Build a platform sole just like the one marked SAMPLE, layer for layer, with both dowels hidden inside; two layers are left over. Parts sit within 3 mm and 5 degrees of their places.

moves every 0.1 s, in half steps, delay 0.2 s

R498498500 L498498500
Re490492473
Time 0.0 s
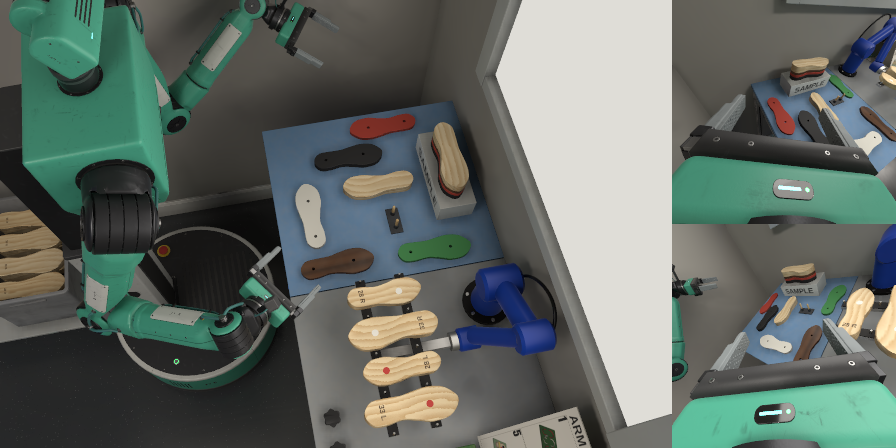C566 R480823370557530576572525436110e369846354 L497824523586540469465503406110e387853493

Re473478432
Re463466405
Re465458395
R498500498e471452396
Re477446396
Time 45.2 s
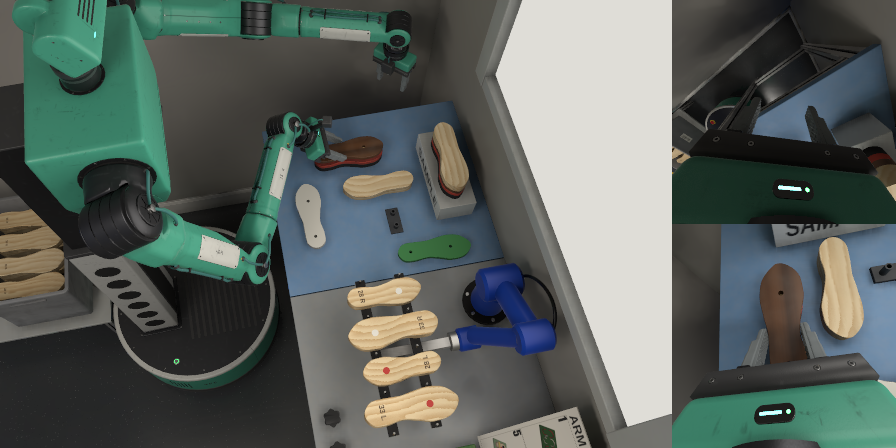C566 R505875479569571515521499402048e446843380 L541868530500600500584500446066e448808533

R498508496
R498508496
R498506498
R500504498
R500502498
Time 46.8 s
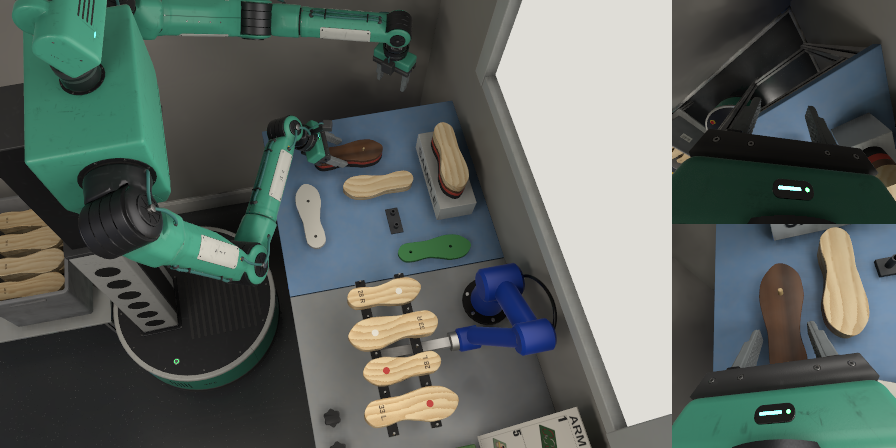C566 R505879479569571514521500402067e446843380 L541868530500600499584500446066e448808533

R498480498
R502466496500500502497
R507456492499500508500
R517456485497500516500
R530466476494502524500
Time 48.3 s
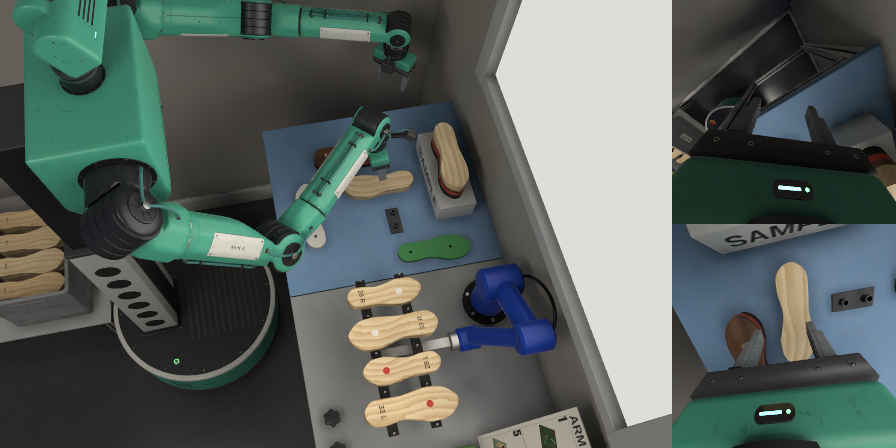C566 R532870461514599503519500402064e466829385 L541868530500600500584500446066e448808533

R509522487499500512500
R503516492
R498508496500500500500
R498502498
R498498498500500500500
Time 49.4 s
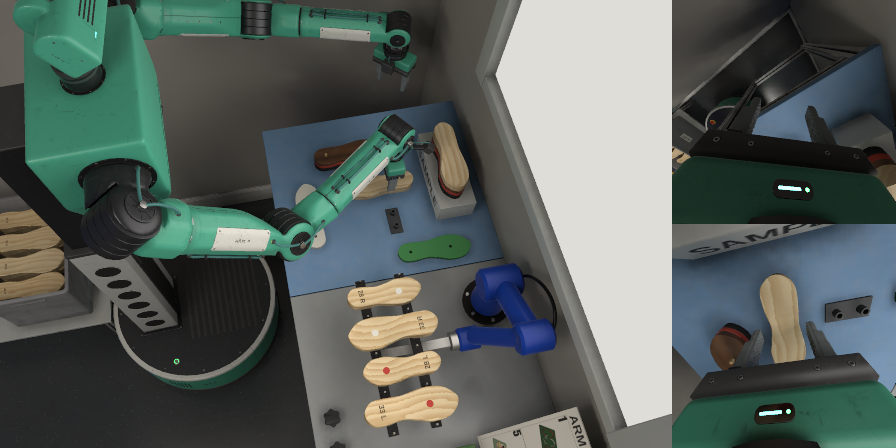C566 R537877458500600500519500402064e472823389 L541868529500600500584500446066e448808533

R498528496
R496530496
R496528496
R498524496
R498516496
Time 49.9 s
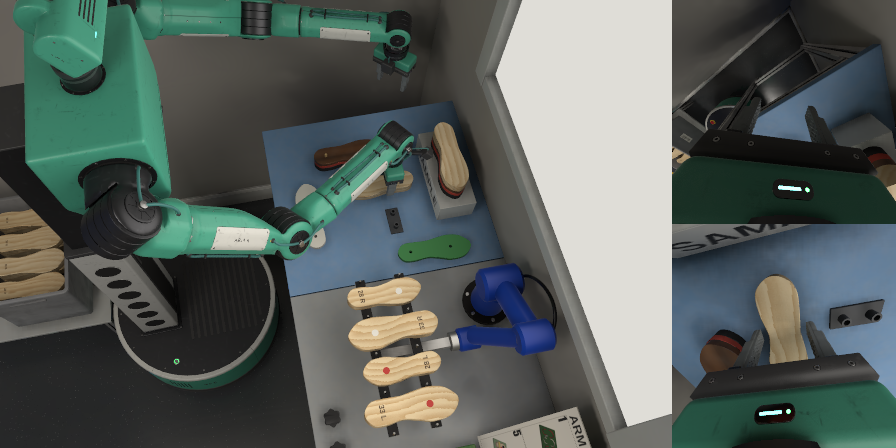C566 R537883458500600500519500402064e471824390 L541868530500600500584500446066e448808533

R498508498
R498502498
R498500498
hold
R498498498500500500460
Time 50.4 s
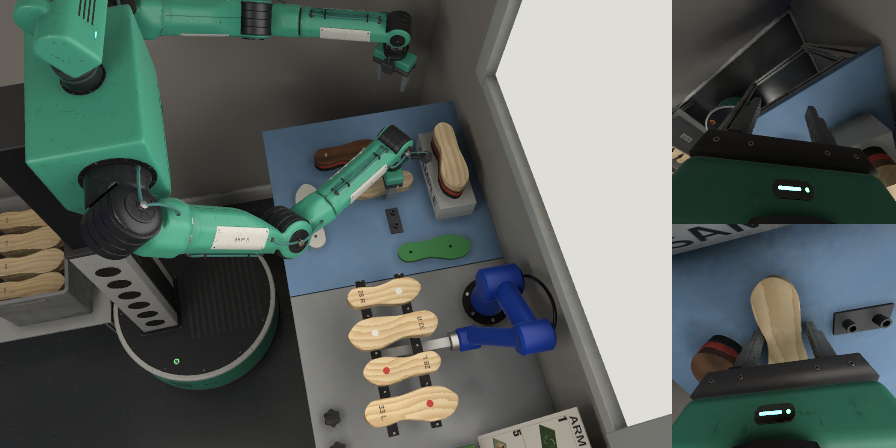C566 R537888457500600500519500402064e471824391 L541868530500600500584500446066e448808533

R498496498500500500460
R498496498500500500460
R498496498500500500490
R498498498500500500490
R498496498500500500490
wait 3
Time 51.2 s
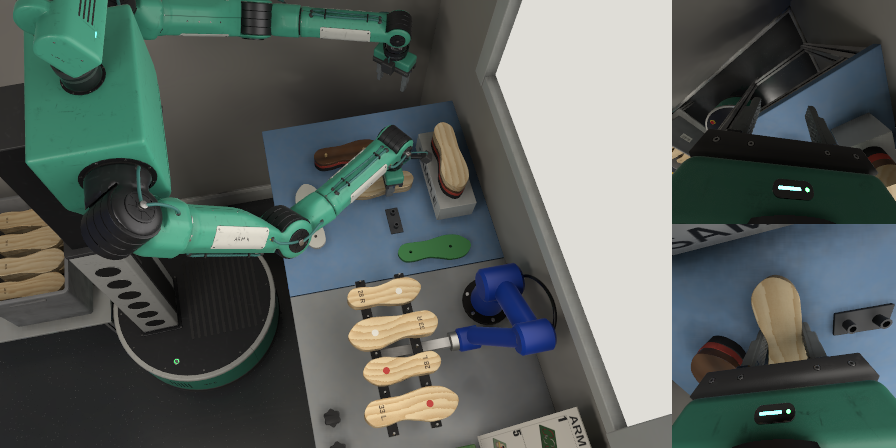C566 R537888457500600500519500402048e471824391 L541868529500600500584500446066e448808533

hold
R498490498
R498480498
R496464498
R496450498500504500500
R494444500500516500500
R488448503500530500500
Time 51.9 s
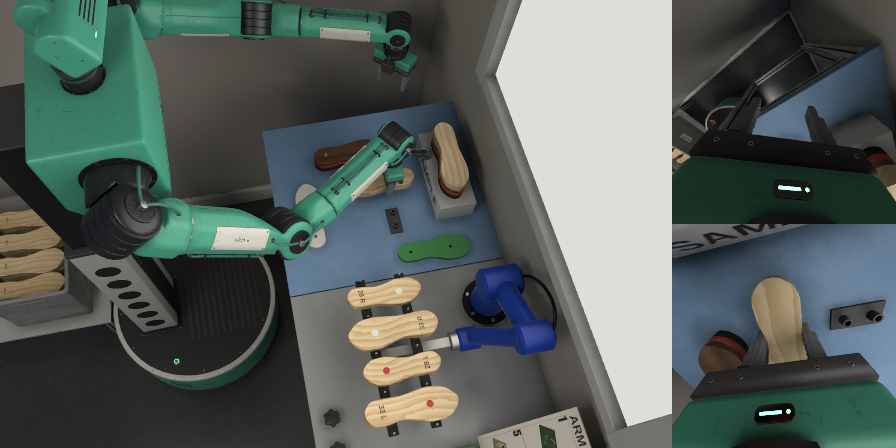C566 R537883458500600500519500402048e471824390 L541868530500600500584500446066e448808533

R479464509500544500500
R475478514500556502500
R473488514498566502500
R471494516498570502500
R471496516500570500500e468514534
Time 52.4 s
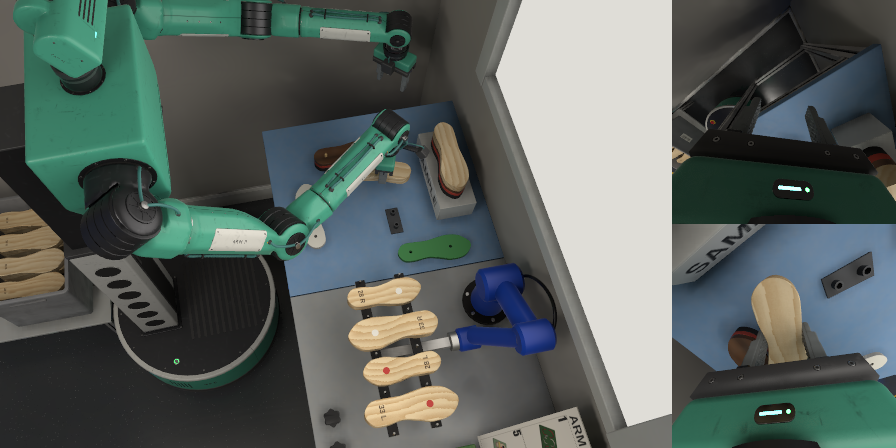C566 R533873460500600500481500402048e469825391 L541868530500600500584500446066e448808533

R471496516500570500500
R471494516498570500500
R471494514498572500500
R471496514500572500500e478506523
R473496514500570500500e487504511
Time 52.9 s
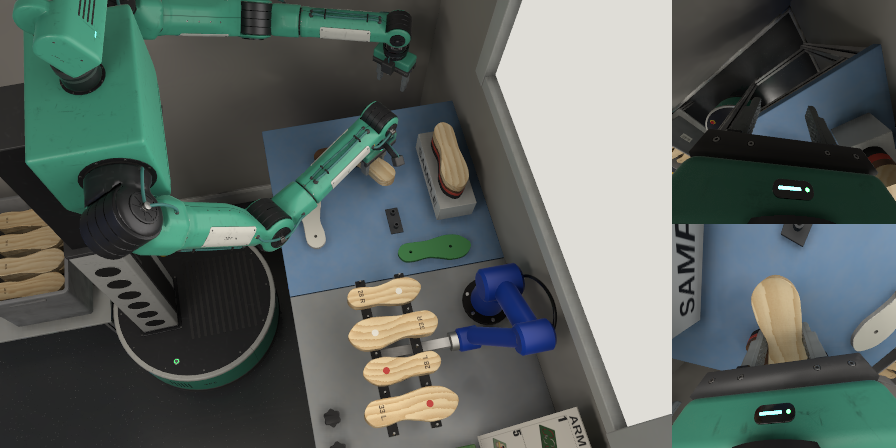C566 R525872465500600501424500434048e460830398 L541868530500600500584500446066e448808533

R473494516500570500500e498502502
R473494516500570502500e502500496
R473494514500572502500e500500498
R473494514500572500500e496502502
R471496514500572500500e496502498
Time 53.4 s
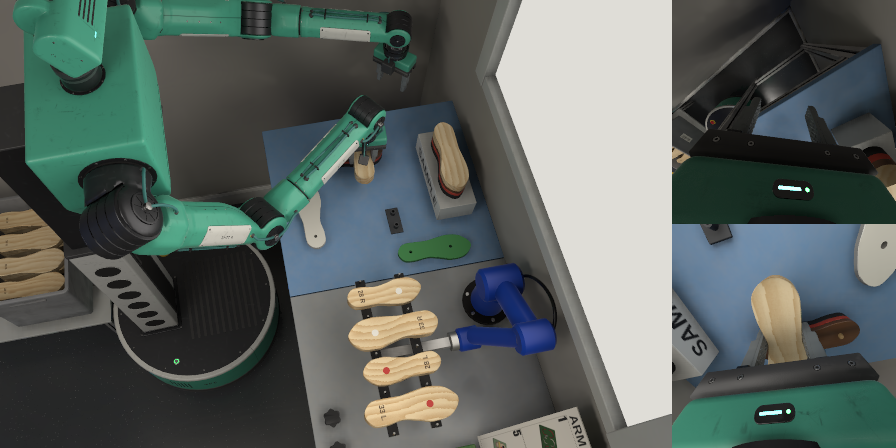C566 R519872469500600501401500488048e456832400 L541868529500600500584500446066e448808533

R473496514500570500500e500500496
R473494514500570500500e500500498
R473496514500572500500e496500502
R473496514500572500500e498500500
R473494514500570498500e502498498
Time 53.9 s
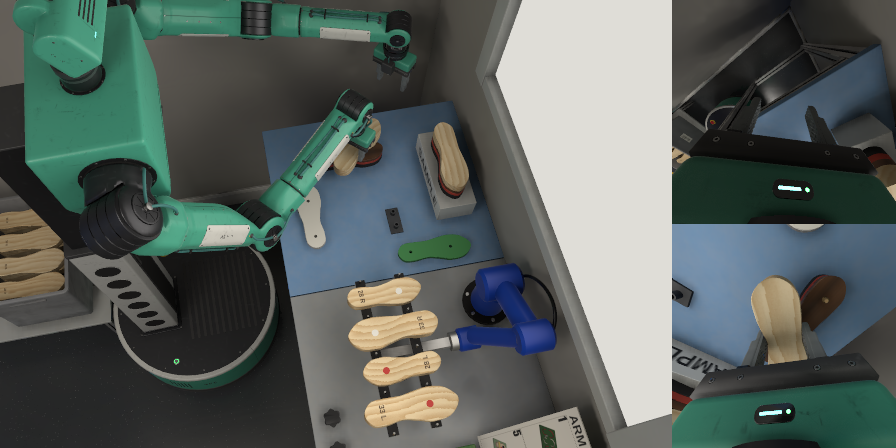C566 R511871473501600502418500557048e454833399 L541868530500600500584500446066e448808533

R475496514500568498500e504498498
R475500512502564500500e500498502
R481506509502550500500e500498502
R486510505500534500500e504498500
R492510501500520500500e506498500
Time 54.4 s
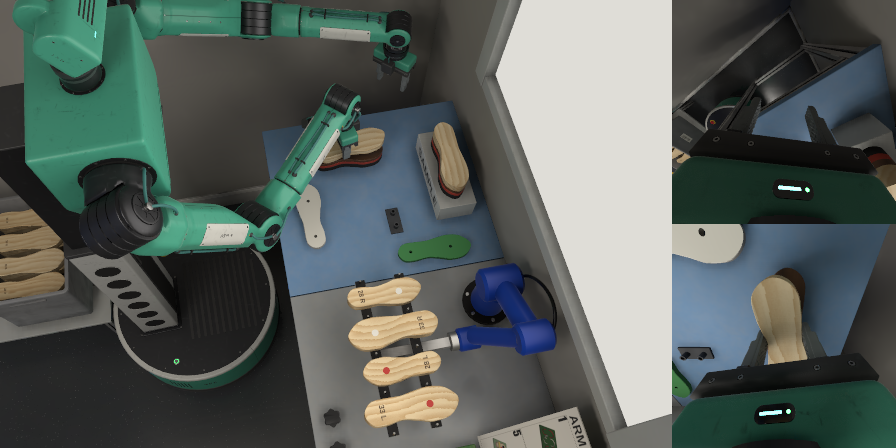C566 R505871477503600502462499592048e453834399 L541868530500600500584500446066e448808533

R496508500e504498500
R498504498500502500500
hold
hold
hold
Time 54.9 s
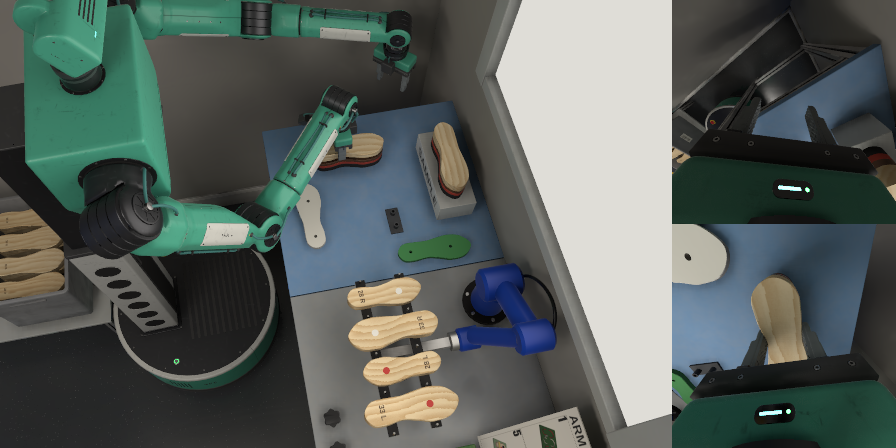C566 R504874478503600501479499598048e453834398 L541868530500600500584500446066e448808533

R498498498
R500500498
R500502498
R500504498
R498506498
R498506498
R498506498
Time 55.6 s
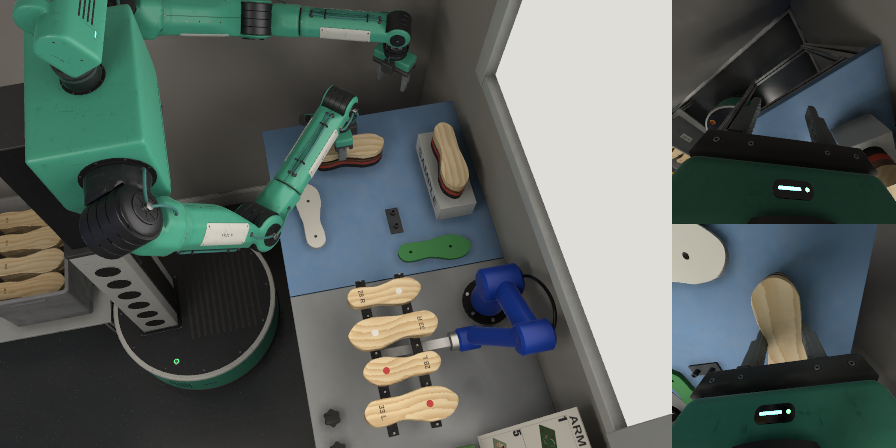C566 R504875479503600501478499598048e453834399 L541868530500600500584500446066e448808533

R498506498
R498504498
R498502498
hold
R498500498500498500500
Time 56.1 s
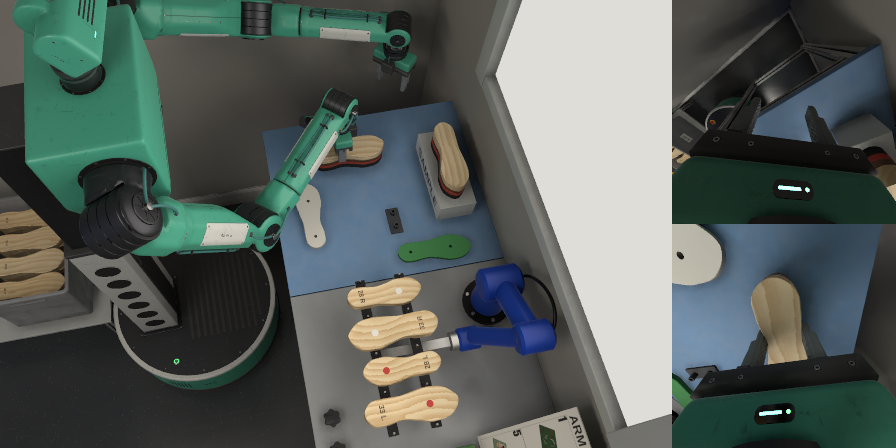C566 R504877479503600501478499598048e453834399 L541868530500600500584500446066e448808533

hold
hold
R498498498
hold
hold
hold
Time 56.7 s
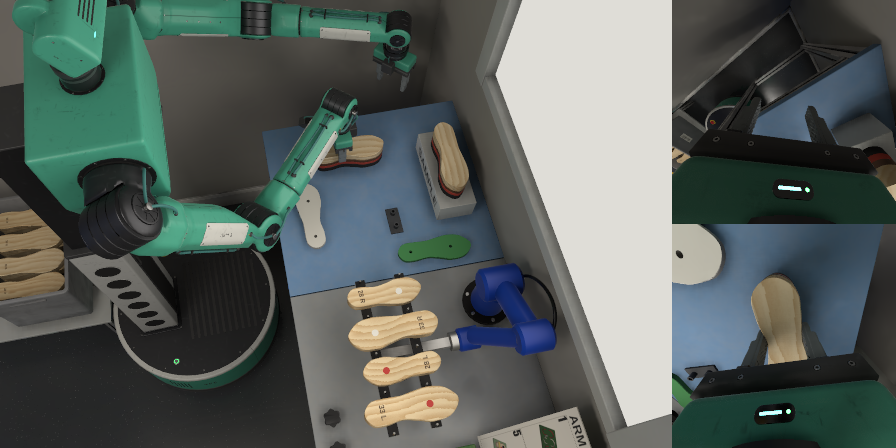C566 R504877479503600501478500597048e453834399 L541868530500600500584500446066e448808533

R498498498500500500518
hold
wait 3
R498492498
R498486498
R498472498
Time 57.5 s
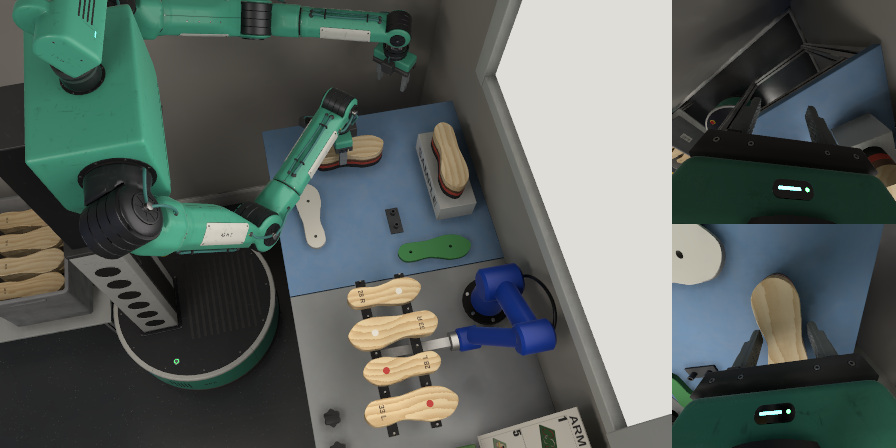C566 R504877479503600501478500597066e453834399 L541868530500600500584500446066e448808533

R498458496500500500540
R495448492502500494540
R491446485503500490540
R484448477503500482520
R480450473504500476500
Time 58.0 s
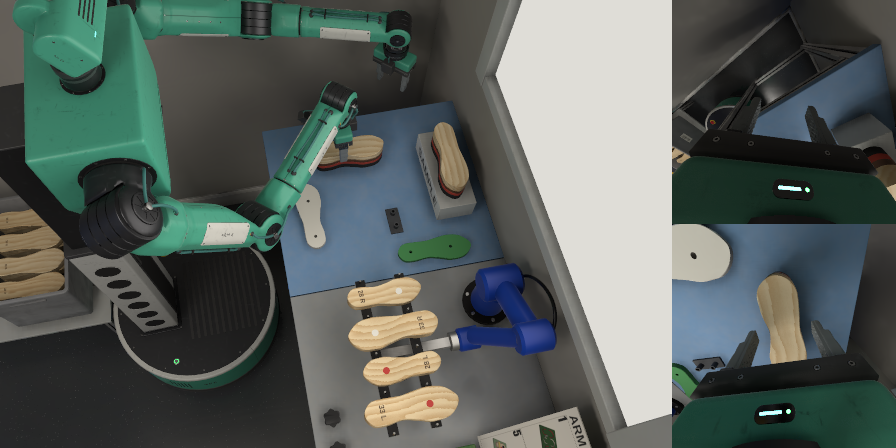C566 R504870478503600501478500598079e454834398 L541868530500600500584500446066e448808533

R476454466506500472500
R476456464506500470500
R476460466506500472500
R480464471504500476500
R483474479503500482500
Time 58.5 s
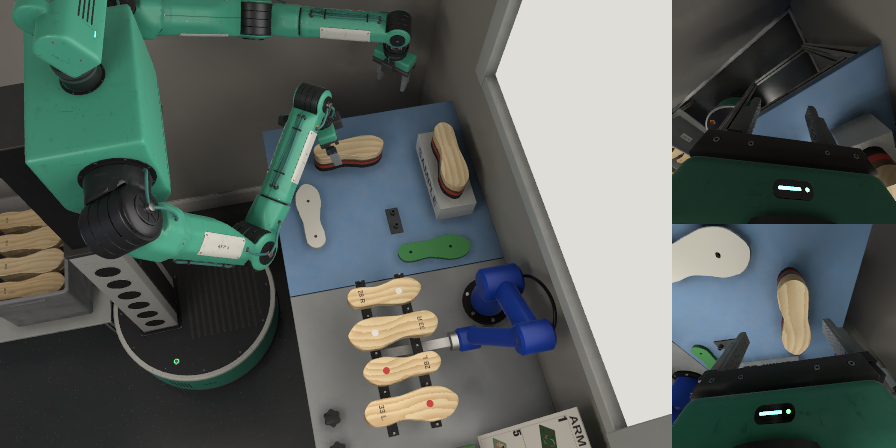C566 R499856471526596507478499598110e450840387 L541868530500600499584500446066e448808533

R489482487503500488500
R495490492
hold
hold
hold
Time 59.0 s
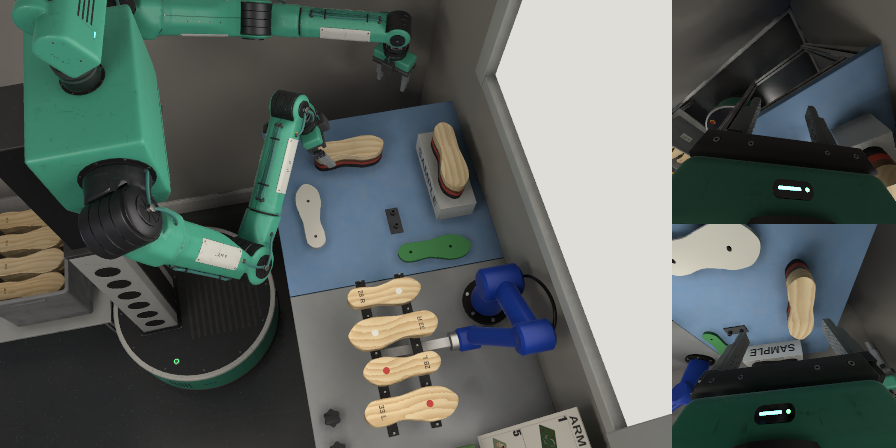C566 R495850466540591510478499598110e448842381 L541868530500600500584500446066e448808533

hold
hold
hold
hold
hold
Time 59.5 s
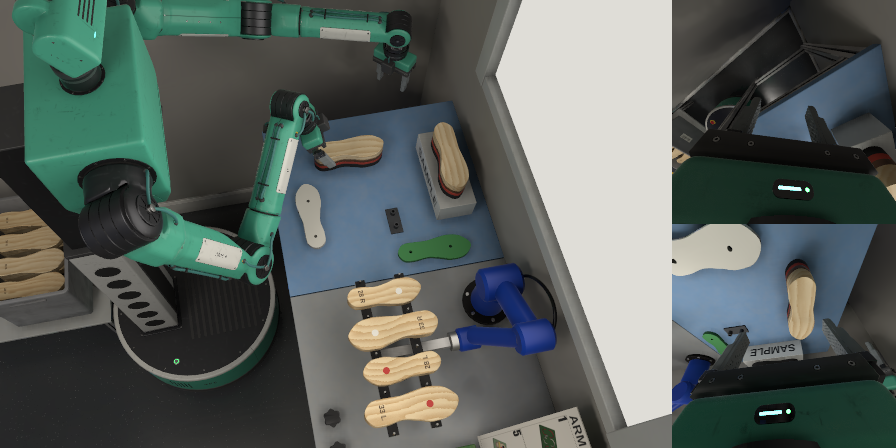C566 R495850466539591509478499598110e448842381 L541868529500600500584500446066e448808533

hold
hold
hold
hold
hold
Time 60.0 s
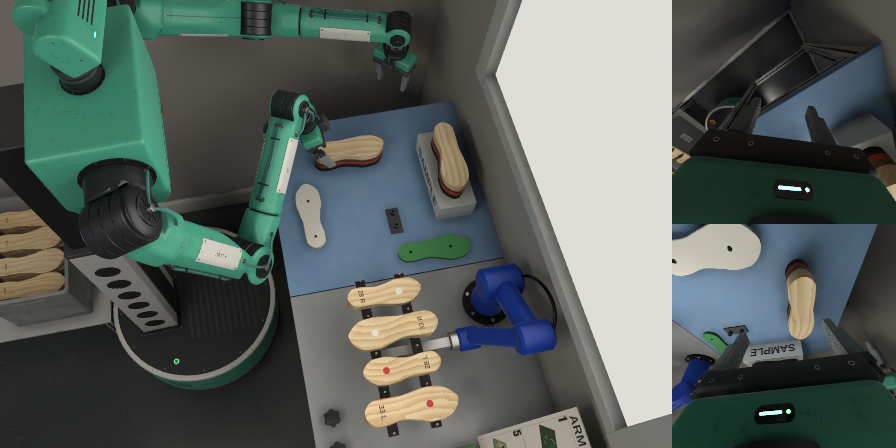C566 R495850466539591509478499598110e448842381 L541868529500600500584500446066e448808533

done
